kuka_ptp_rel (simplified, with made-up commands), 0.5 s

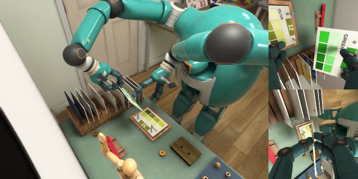R joints 113 48 -104 68 -39 100 45, 456 -160 1000, -58 10 -81, -80 12 59, 0, tips 0 -7 145, 12 7 146, -12 7 146. L joints 125 20 -100 125 -123 81 133, 371 -73 944, 65 -10 -76, 75 -9 65, 120, tips 0 69 145, 12 -68 146, -12 -68 146. Torso joints 463. Base. Camera 728 307 1472, -45 -58 -68, -78 62 -1

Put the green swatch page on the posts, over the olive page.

R: PTP_REL {A1 -1.95, A2 -3.31, A3 0.30, A4 -3.72, A5 3.02, A6 2.32, A7 1.01}
L: PTP_REL {A1 1.84, A2 -2.52, A3 -4.60, A4 -1.81, A5 -9.44, A6 3.46, A7 2.61}
